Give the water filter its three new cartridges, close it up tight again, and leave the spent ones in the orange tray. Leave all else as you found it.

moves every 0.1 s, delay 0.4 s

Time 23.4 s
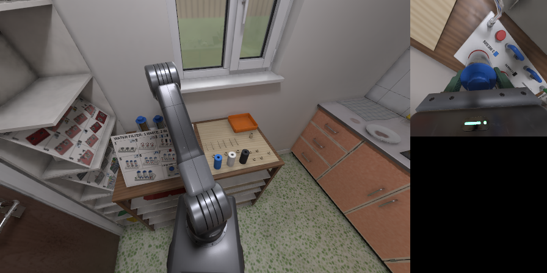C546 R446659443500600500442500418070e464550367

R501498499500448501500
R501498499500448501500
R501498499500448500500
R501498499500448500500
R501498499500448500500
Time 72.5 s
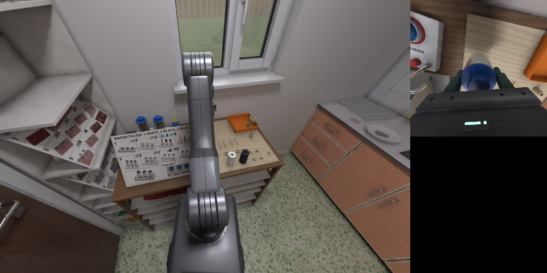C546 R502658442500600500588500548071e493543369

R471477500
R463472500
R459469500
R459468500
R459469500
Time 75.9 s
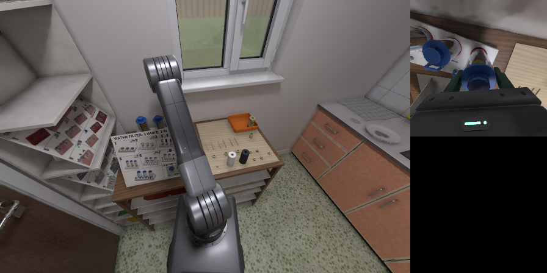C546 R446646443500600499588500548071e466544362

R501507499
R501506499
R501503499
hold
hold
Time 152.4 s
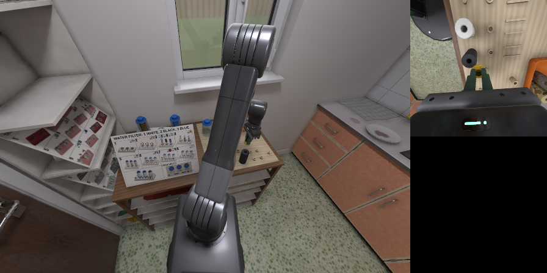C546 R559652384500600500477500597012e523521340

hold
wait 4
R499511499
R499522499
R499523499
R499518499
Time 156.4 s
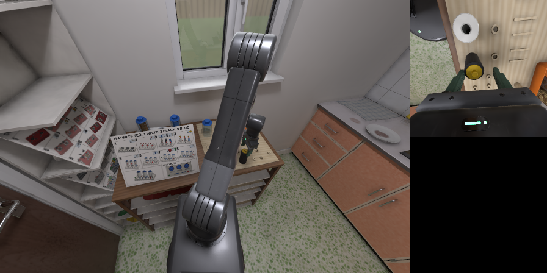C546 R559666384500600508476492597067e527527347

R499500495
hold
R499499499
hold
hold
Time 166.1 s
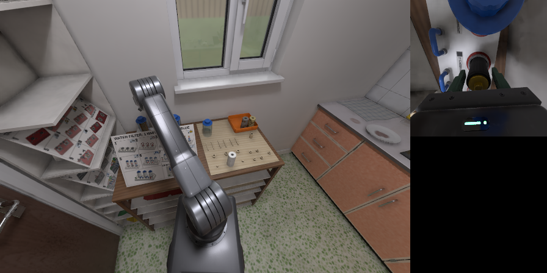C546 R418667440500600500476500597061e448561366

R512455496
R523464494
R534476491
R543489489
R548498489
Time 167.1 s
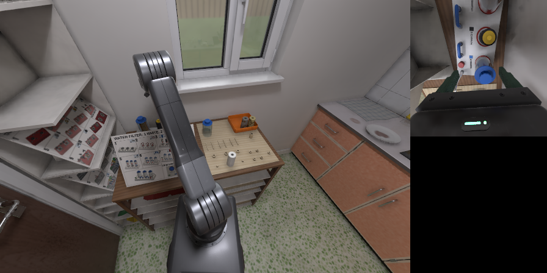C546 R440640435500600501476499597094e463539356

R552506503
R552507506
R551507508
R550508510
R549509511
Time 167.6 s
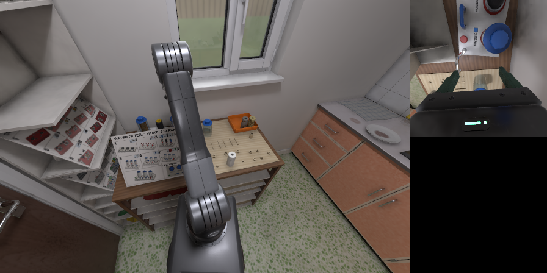C546 R471643435500600501476499597094e479533357

R542508511
R531505508
R519503504
hold
hold
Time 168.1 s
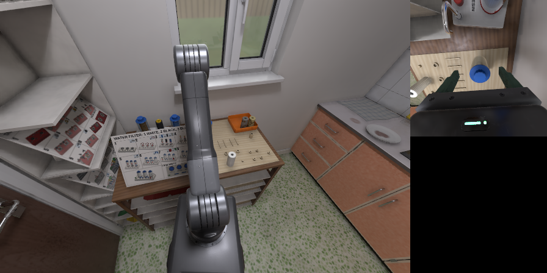C546 R497648441500600500476500597094e491537364

R500499499
hold
hold
hold
R499500500
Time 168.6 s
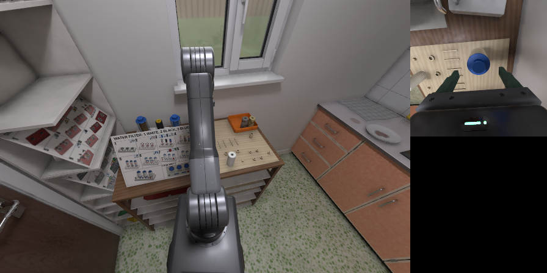C546 R502649442500600501476499597094e493538365

hold
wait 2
R500511498
R501525498
R501536499
R500539499
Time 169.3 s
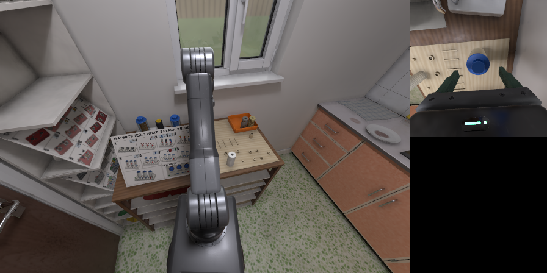C546 R502649442500600501476500597094e493538365

R500533499
R500522499
R500510499
R500502499
hold
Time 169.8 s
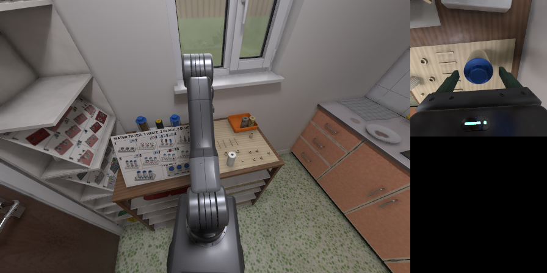C546 R502665442500600500476500597094e492547372

R500499499500500500460
R500499499500500500460
R500499499500500500460
R500499499500500500460
R500499499500500500460
R501499499500500500490
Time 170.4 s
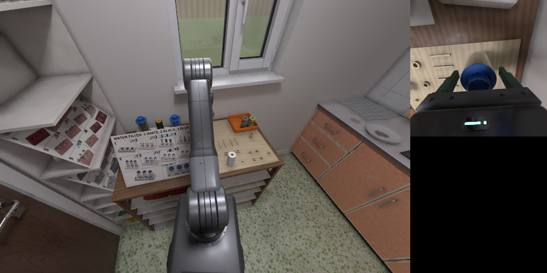C546 R502669442500600500476500597094e492548373

R501497499500500500490
R500488499500500500490
R500478499
R500473499
R500475499
R500484499
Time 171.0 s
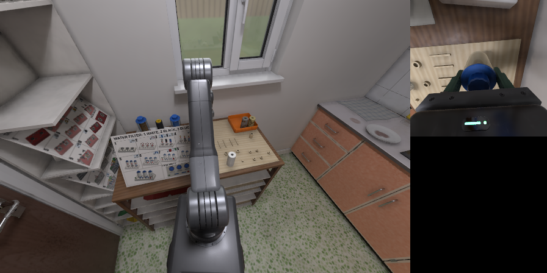C546 R502669442500600500476500597071e492547373

hold
hold
hold
R500498499
hold
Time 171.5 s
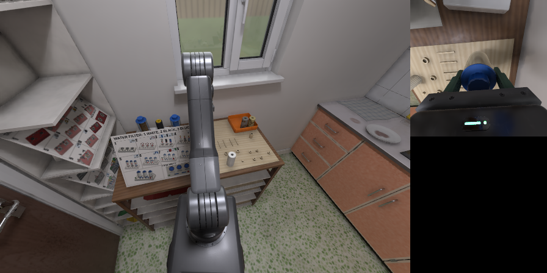C546 R502658442500600500476500597071e493543369

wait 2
R493491499500497500500
R484482499500493500500
R473472499500488500500
R467465499500486500500
R463461499500486500500
R463462498500486500500
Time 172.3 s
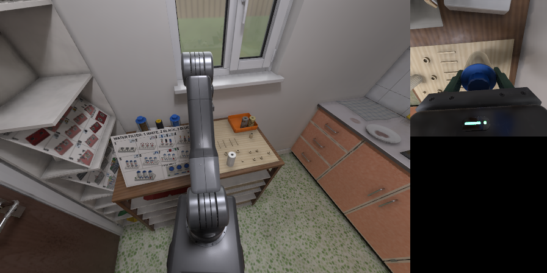C546 R500657442500600500474500597071e492542368

R463462498500485501500
R464462498500485501500
R463464499500485500500
R461469499500485500500
R457480498500486500500
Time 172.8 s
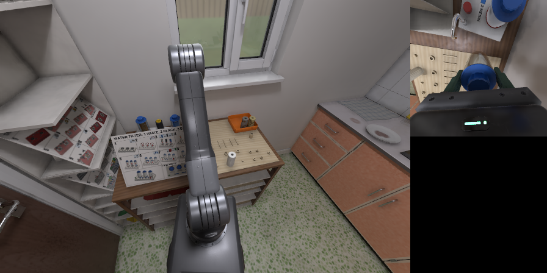C546 R481637442501600500448500586071e483534359

R452491498500486501500
R449497498500485501500
R448499498500485500500
R448499498500486500500
R449500498500486501500
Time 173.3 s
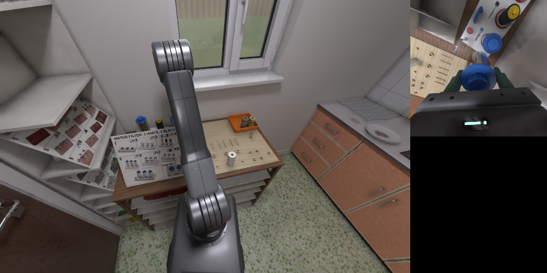C546 R461622441500600500428500570071e476532355

R453507498500485501500
R458515498500486500500
R468516499501488500500
R479513499501491501500
R491506499500495501500
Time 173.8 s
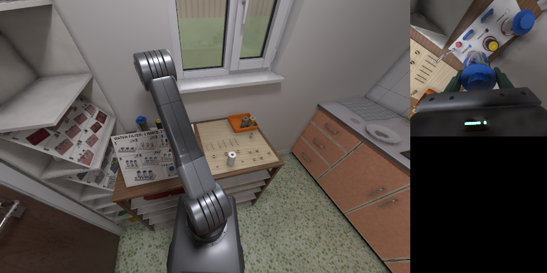C546 R433622440500600500412500547071e462539356

R499501499
hold
hold
hold
hold
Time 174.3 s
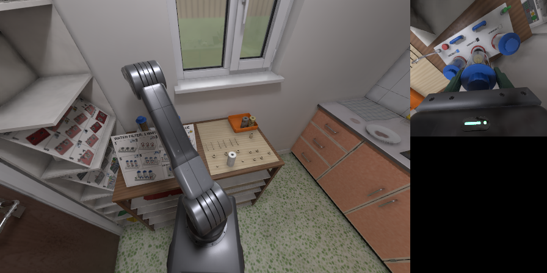C546 R417629440500600500404500529071e453547358

hold
R502498498
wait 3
R501508499500499500500
R501518499501498500500
R501526499
R501529498
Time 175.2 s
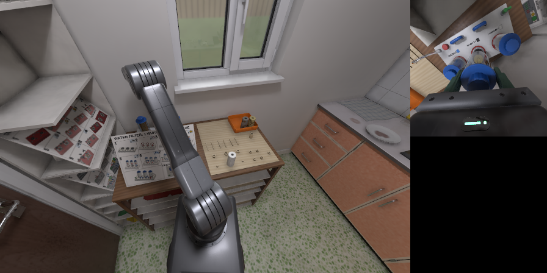C546 R417629440500600500404500529071e454546358

R501531499
R501531499
R501528499
R501524498
R501516499
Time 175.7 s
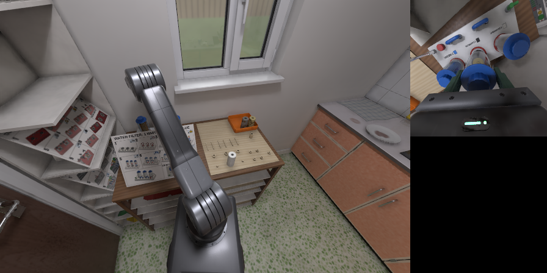C546 R417642440500600500404500527071e452549359

R501509499
R501507499
R501506499
R501503499
hold
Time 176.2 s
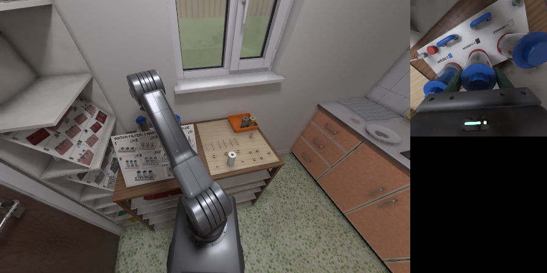C546 R417656440500600501404500527071e450555363

hold
R501502500500516500500
R501502500500533501500
R501502499500545501500
R501502499500551501500
R501502499500554501500
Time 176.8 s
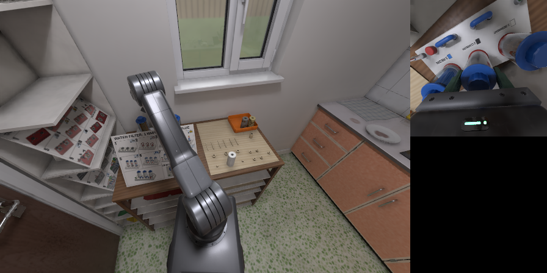C546 R417657440500600501405500530071e449556364

R501502499500555501500
R501502499500555501500
R502502499500555501500
R502502498500556500500
R502502498500556500500
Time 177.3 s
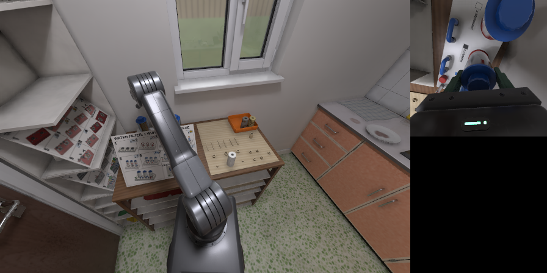C546 R417657440501600500464500593071e449557364

R502502498500555500500
R502502497501555500500
R501502497501555500500
R501502497500555500500
R501502497500555500500
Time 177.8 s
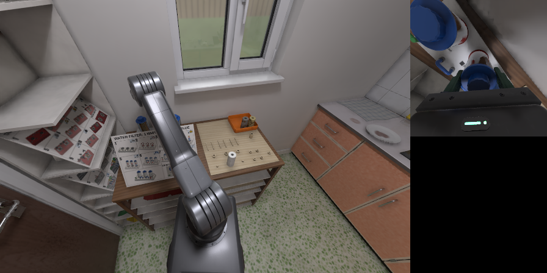C546 R417658440500600500562500578071e449557364

R501502497500555500500
R501502497500555500500
R500502497500555500500
R500502497500555500500
R500502497500555500500
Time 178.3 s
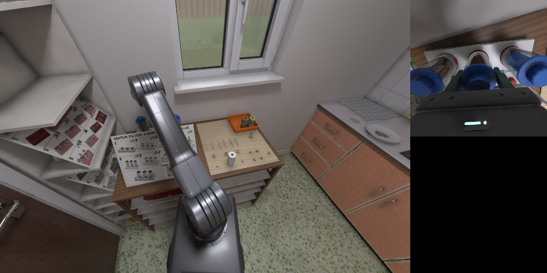C546 R417658440500600500599500487071e449557364

R499502497500555500500
R499502497500555500500
R499502498500555500500
R499502498500553500500
R499502498500545500500
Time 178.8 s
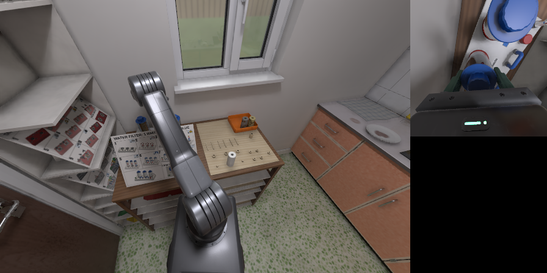C546 R418658440500600500540500408071e449557364

R499502498500534500500
R499502499500519500500
hold
hold
R499502499500500500514
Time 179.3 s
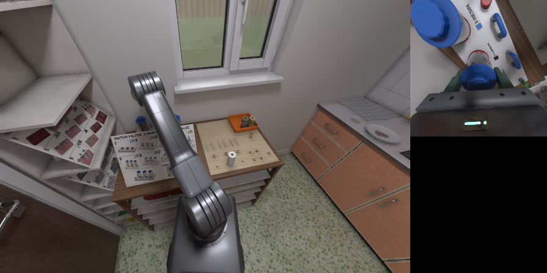C546 R418658440500600500456500410071e449557364

R499502499500500500510
hold
hold
hold
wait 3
R502498498500498500500
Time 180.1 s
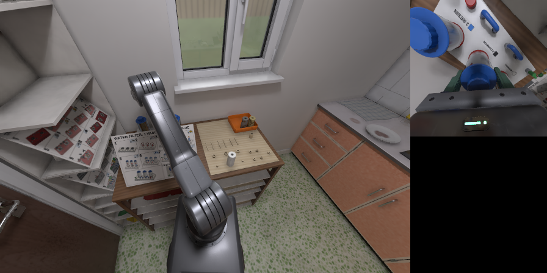C546 R417658440500600500442500419072e449557364

R501499499500485500500
R501499499500470500500
R501499499500458500500
R501499499500451501500
R501499499500448501500
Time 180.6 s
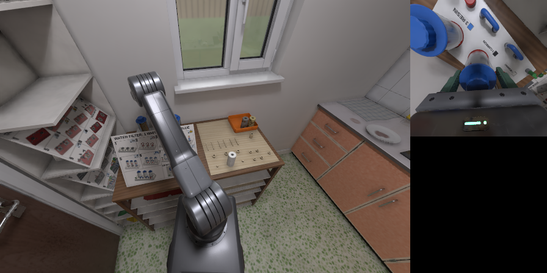C546 R417659440500600500445500416081e449557364

R501499499500448500500
R501499499500448500500
R501499499500448500500
R501499499500448500500
R501499499500448500500
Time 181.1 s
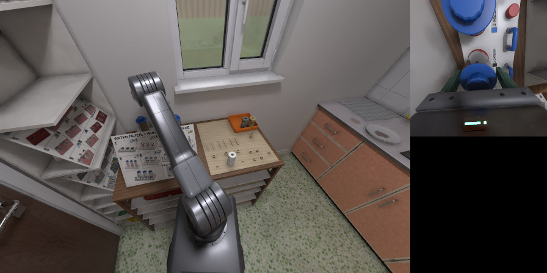C546 R417659440500600500527500404081e449557364

R501499499500447500500
R501499499500447500500
R501499499500448500500
R501499499500448500500
R501499499500448500500
